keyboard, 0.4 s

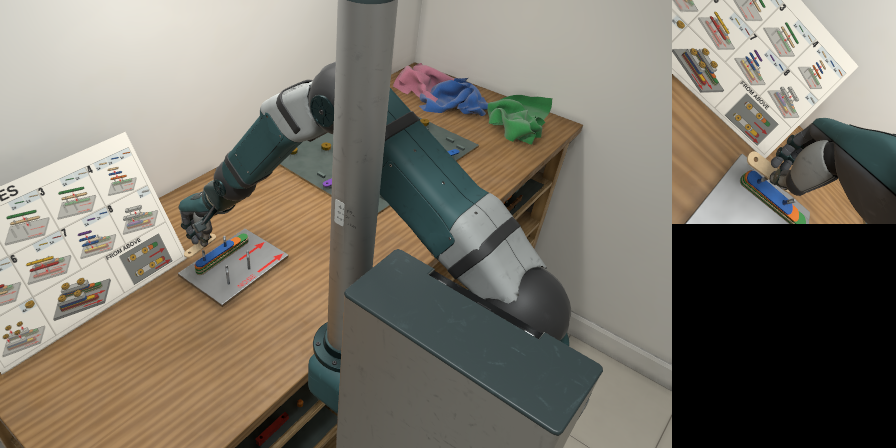R -255 825 934, 0 100 4, -76 -3 65, 4, tips 14 38 124, 24 55 125, 7 59 126. Base. Camera 924, 2 64 77, 100 -3 0

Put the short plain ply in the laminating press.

> d3 r1 w5 x4
